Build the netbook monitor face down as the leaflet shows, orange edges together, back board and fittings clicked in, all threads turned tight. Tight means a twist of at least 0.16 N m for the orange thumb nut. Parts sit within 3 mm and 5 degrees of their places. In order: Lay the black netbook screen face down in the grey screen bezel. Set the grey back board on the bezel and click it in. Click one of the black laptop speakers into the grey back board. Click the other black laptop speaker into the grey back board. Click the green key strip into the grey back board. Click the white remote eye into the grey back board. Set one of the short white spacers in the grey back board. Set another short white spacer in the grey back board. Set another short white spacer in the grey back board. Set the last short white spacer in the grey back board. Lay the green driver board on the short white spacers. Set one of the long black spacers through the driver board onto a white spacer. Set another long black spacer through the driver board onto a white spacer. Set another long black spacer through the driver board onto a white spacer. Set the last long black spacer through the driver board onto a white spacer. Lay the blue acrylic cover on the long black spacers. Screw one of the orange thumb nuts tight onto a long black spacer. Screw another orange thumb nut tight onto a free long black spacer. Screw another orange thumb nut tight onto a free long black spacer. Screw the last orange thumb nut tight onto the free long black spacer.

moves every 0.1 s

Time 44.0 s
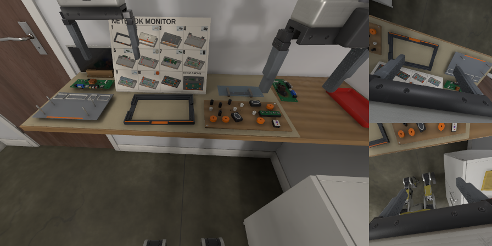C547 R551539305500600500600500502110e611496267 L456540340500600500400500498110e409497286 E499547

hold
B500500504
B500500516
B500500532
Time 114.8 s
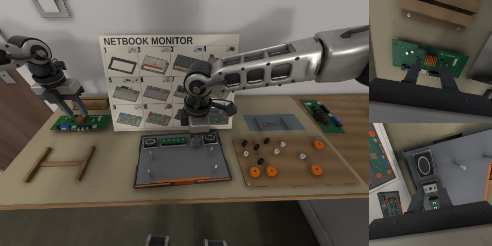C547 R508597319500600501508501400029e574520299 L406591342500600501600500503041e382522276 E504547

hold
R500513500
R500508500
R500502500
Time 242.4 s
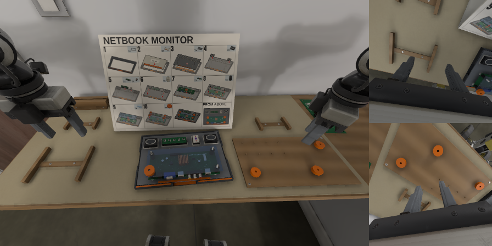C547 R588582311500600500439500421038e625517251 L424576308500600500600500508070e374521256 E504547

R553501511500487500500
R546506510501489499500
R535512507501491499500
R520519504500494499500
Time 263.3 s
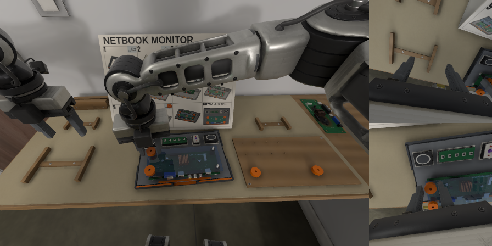C547 R477587302500600500596500530032e548519300 L424576308500600500600500508070e374521256 E504547

R500500500500444500500
R500500500500449500500
R500500500500459500500
R500500500500473500468
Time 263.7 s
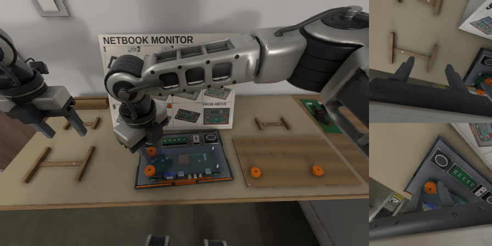C547 R477587302500600500555500583032e549522301 L424576308500600500600500508070e374521256 E504547

R500500500500487500500
hold
hold
R500500500500508500500
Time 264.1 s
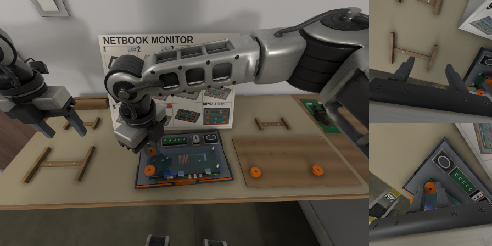C547 R477587302500600500551500586023e549522301 L424576308500600500600500508070e374521256 E504547

R500500500500521500500e497493499
R500500500500535500500
R500500500500546500500
R500500500500553500500
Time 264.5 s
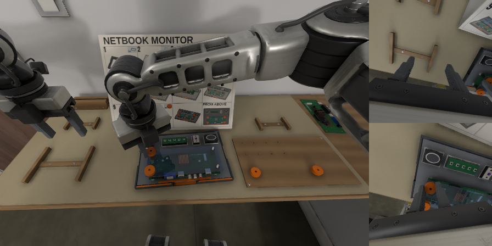C547 R477588302500600500589500546023e549520300 L424576308500600500600500508070e374521256 E504547

R500500500500556500500
R500500500500556500500
R500500500500556500500
R500500500500556500500
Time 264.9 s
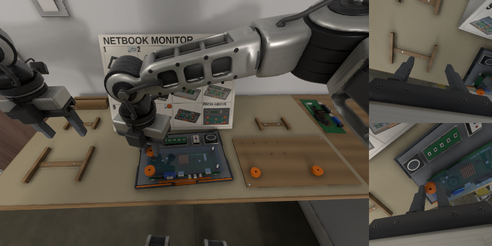C547 R477588302500600500593500464023e548517300 L424576308500600500600500508070e374521256 E504547

R500500500500556500500
R500500500500556500500e498491498
R500500500500556500500
R500500500500556500500
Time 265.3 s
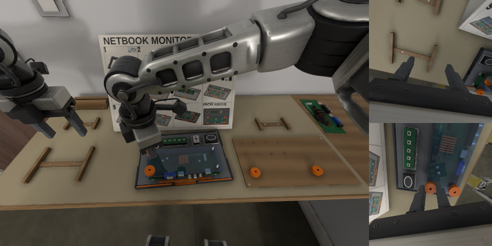C547 R477588302500600500537500407023e547514299 L424577308500600500600500508070e374521256 E504547

R500500500500557500500
R500500500500557500500
R500500500500556500500e496488496
R500500500500556500500
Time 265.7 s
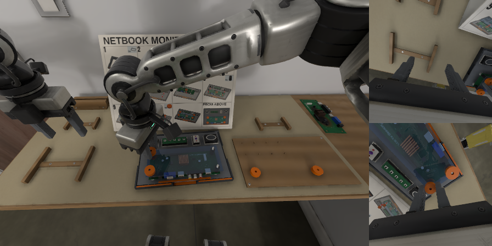C547 R477588302500600500455500411023e546510298 L424576308500600500600500508070e374521256 E504547

R500500500500556500500
R500500500500556500500
R500500500500556500500
R500500500500556500500
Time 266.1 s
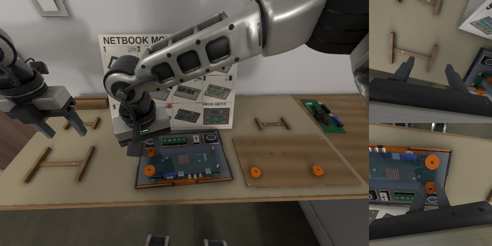C547 R477588302500600500404500473023e544506297 L424576308500600500600500508070e374521256 E504547

R500500500500556500500
R500500500500556500500
R500500500500556500500
R500500500500556500500
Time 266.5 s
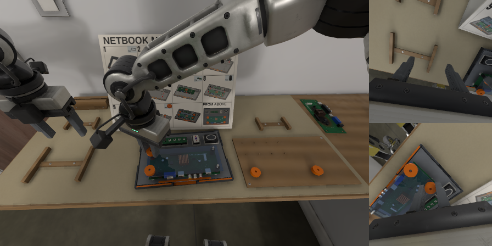C547 R477588302500600500416500554023e542501294 L424576308500600500600500508070e374521256 E504547

R500500500500556500500e490483490
R500500500500551500500
R500500500500542500500
R500500500500527500500
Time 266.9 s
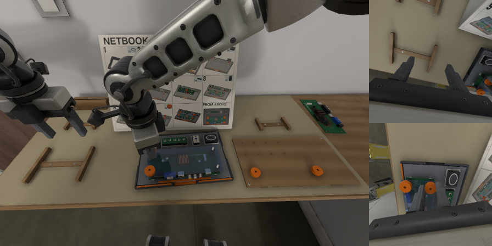C547 R477588302500600500469500595023e538495290 L424577308500600500600500508070e374521256 E504547

R500500500500512500500
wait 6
R500501500
hold
hold
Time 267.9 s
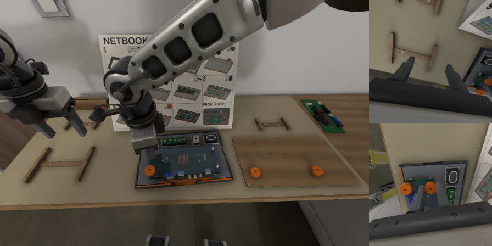C547 R477588302500600500474500597023e537494290 L424577308500600500600500508070e374521256 E504547

R500501500500500500510
R500501500500500500509
hold
hold
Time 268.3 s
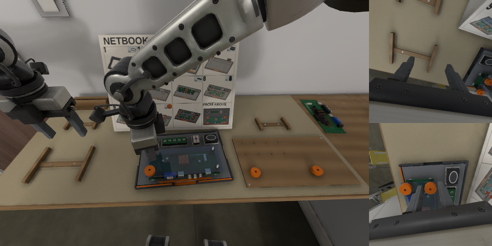C547 R477588302500600500474500597032e537495290 L424577308500600500600500508070e374521256 E504547

R500500500500493500500
R500500500500480500500
R500499500500466500500
R500499500501454500500
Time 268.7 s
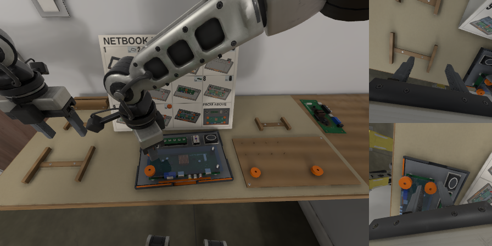C547 R477588302500600500441500581032e539497291 L424577308500600500600500508070e374521256 E504547

R500500500501447500500
R500500500500444500500
R500500500500444500500
R500500500500444500500
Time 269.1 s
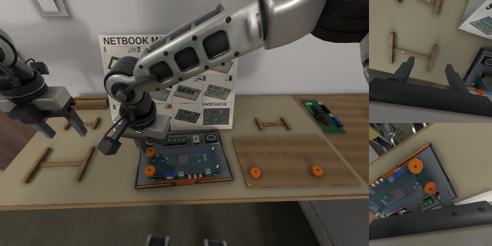C547 R477588302500600500401500511032e542502295 L424577308500600500600500508070e374521256 E504547

R500500500500444500500
R500500501500444500500
R500501500500444500500
R500500500500444500500
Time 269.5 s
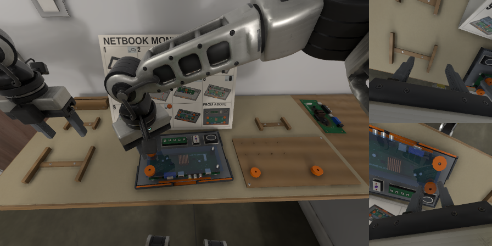C547 R477588302500600500425500434032e545508297 L424577308500600500600500508070e374521256 E504547

R500500500500444500500
R500500500500444500500
R500500500500444500500
R500500500500444500500
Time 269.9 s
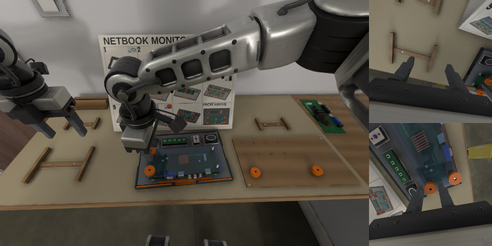C547 R477588302500600500499500400032e547513299 L424577308500600500600500508070e374521256 E504547

R500500500500444500500e502505501
R500500500500444500500
R500500500500444500500
R500500500500444500500
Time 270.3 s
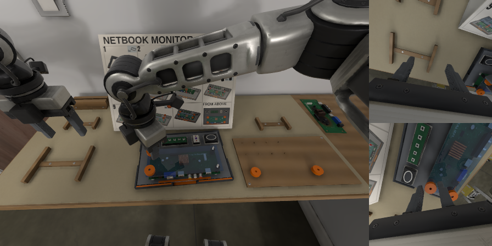C547 R477588302500600500574500432032e547515300 L424576308500600500600500508070e374521256 E504547

R500501500500444500500
R500500500500444500500
R500500500500444500500
R500500500500444500500
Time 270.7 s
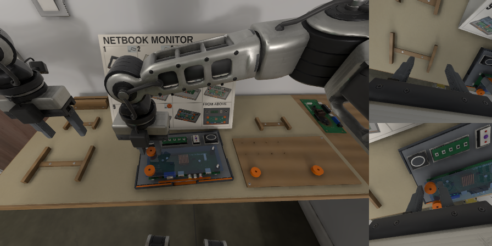C547 R477588302500600500600500509032e548519300 L424576308500600500600500508070e374521256 E504547

R500500500500444500500e500504501
R500500499500444500500
R500500500500449500500
R500500500500458500500
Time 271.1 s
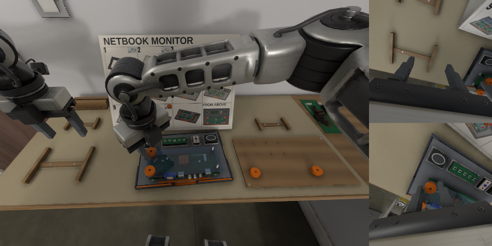C547 R477588302500600500564500576032e549522301 L424577308500600500600500508070e374521256 E504547

R500500500500473500468
R500500500500488500500
hold
hold
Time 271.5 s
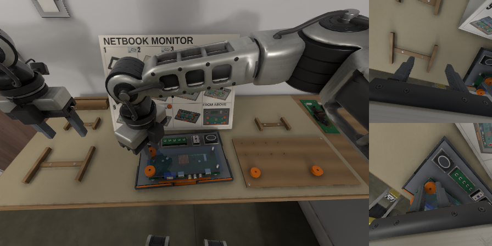C547 R477588302500600500550500587023e549522301 L424577308500600500600500508070e374521256 E504547

R500500500500507500500
R500500500500520500500
R500500500500535500500
R500500500500547500500e498494499
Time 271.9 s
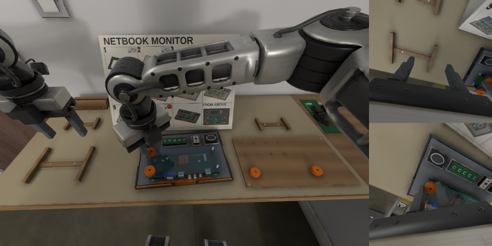C547 R477588302500600500578500562023e549522301 L424577308500600500600500508070e374521256 E504547

R500500500500553500500
R500500500500555500500
R500500500500556500500
R500500500500556500500
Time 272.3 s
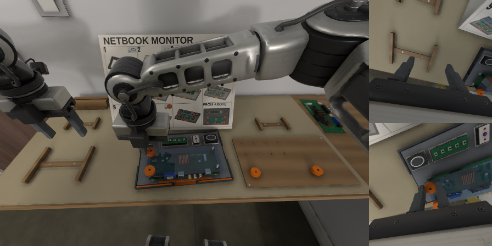C547 R477588302500600500599500485023e548519300 L424577308500600500600500508070e374521256 E504547

R500500500500556500500e498491498
R500500500500557500500
R500500500500557500500
R500500500500556500500
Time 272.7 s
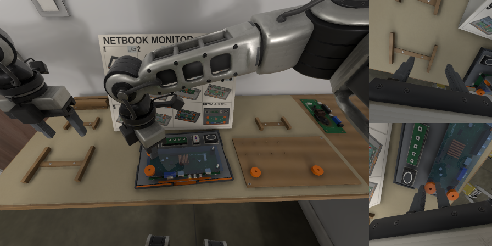C547 R477588302500600500555500416023e547515300 L424576308500600500600500508070e374521256 E504547

R500500500500556500500
R500500500500556500500
R500500500500556500500e497489497
R500500500500556500500
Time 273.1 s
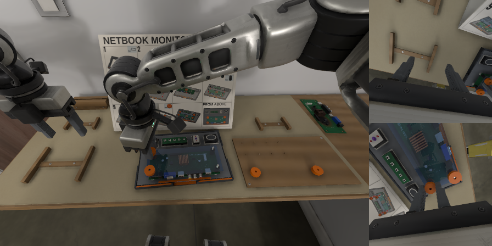C547 R477588302500600500475500403023e546512299 L424576308500600500600500508070e374521256 E504547

R500500500500556500500
R500500500500556500500
R500500500500556500500
R500500500500556500500
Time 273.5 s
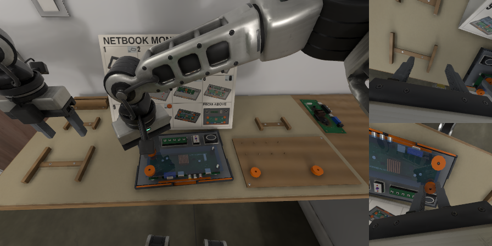C547 R477588302500600500411500454023e545508297 L424576308500600500600500508070e374521256 E504547

R500500500500556500500
R500500500500556500500e494484493
R500500500500556500500
R500500500500556500500
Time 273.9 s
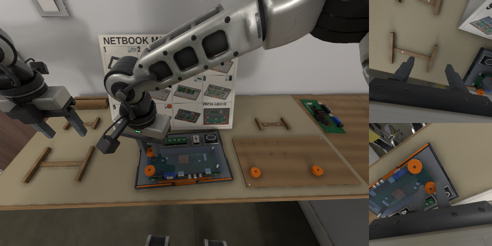C547 R477588302500600500406500535023e542502295 L424576308500600500600500508070e374521256 E504547

R500500500500556500500
R500500500500556500500
R500500500500551500500
R500500500500542500500
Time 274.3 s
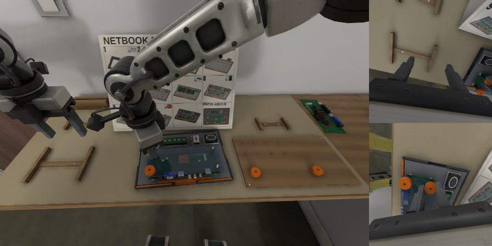C547 R477588302500600500458500591023e539497292 L424576308500600500600500508070e374521256 E504547

R500500500500528500500
R500500500500512500500
R500500500500503500500
hold
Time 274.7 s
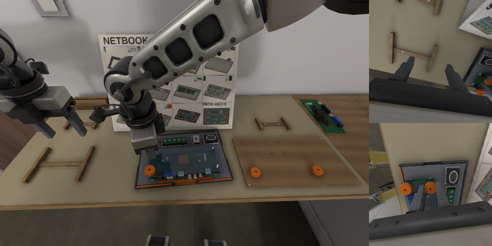C547 R477588302500600500475500597023e538495290 L424576308500600500600500508070e374521256 E504547

hold
R500500500500500500510
R500500500500500500509
hold
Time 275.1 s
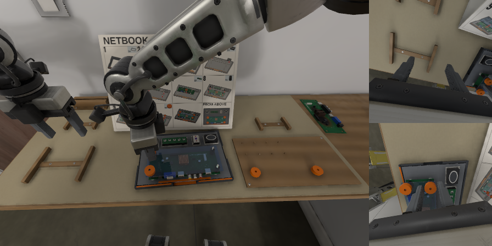C547 R477588302500600500475500597032e538495290 L424576308500600500600500508070e374521256 E504547

hold
R500500500500493500500
R500500500500481500500
R500499500500468500500
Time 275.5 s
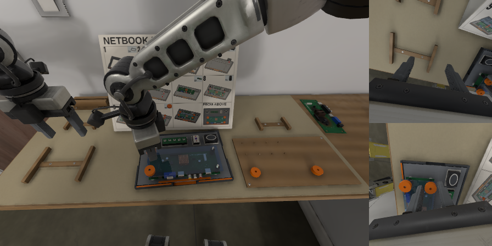C547 R477588302500600500457500590032e538496291 L424576308500600500600500508070e374521256 E504547

R500500500500457500500
R500500500501450500500
R500500500501448500500
R500500500500448500500
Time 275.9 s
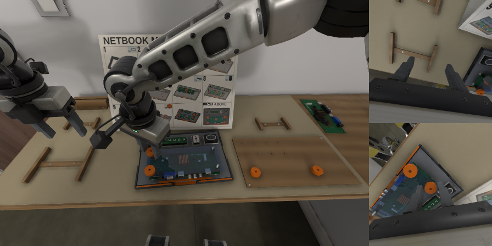C547 R477588302500600500407500538032e542501294 L424576308500600500600500508070e374521256 E504547

R500501500500448500500
R500500500500449500500
R500500500500448500500
R500500500500448500500
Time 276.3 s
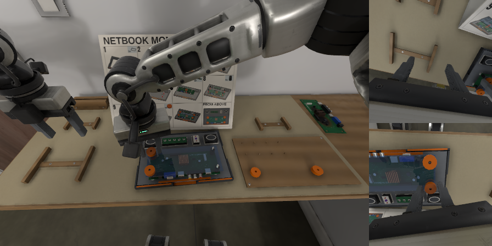C547 R477588302500600500407500462032e544506297 L424576308500600500600500508070e374521256 E504547

R500500500500448500500
R500500500500448500500
R500500500500448500500
R500500500500448500500
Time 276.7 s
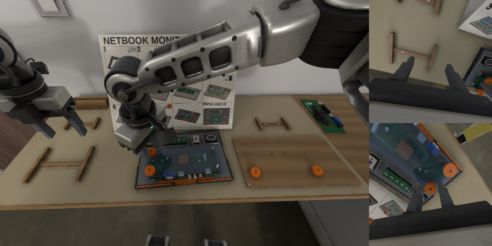C547 R477588302500600500460500408032e546511298 L424576308500600500600500508070e374521256 E504547

R500500500500448500500
R500500500500448500500
R500500500500448500500
R500500500500449500500e501504501
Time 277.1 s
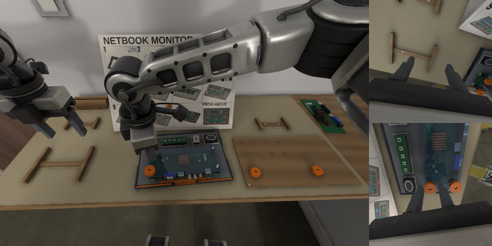C547 R477588302500600500536500407032e547515300 L424576308500600500600500508070e374521256 E504547

R500500500500449500500
R500501500500448500500
R500501500500448500500
R500500500500448500500
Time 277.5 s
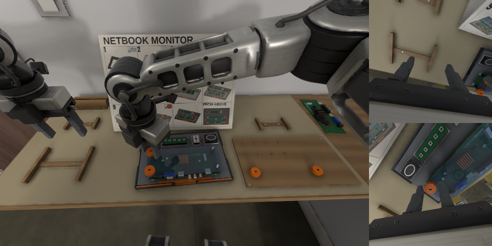C547 R477588302500600500591500458032e548517300 L424576308500600500600500508070e374521256 E504547

R500500500500448500500
R500500500500453500500
R499500500500461500500
R500500500500474500500
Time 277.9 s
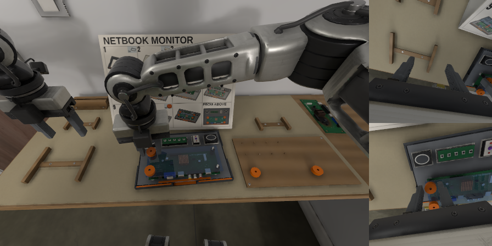C547 R477588302500600500598500521032e548520301 L424576308500600500600500508070e374521256 E504547

R500500500500489500500
hold
R500500500500500500500
R500500500500500500468
hold
